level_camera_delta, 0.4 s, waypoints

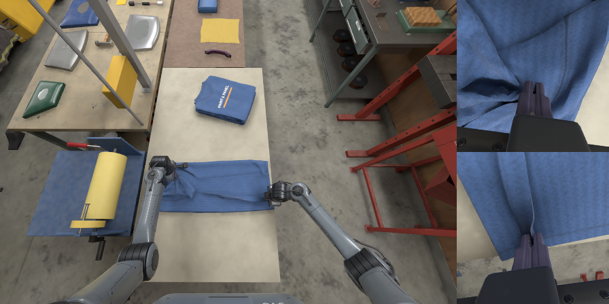R 215 951 110, 0 100 0, 0 0 100, 4. L -289 935 227, 0 100 0, 0 0 100, 2. Base. Head 0 69. Camera 980, 0 93 36, 100 0 0

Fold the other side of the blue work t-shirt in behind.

R500504501500500500496 L500509508500500500502
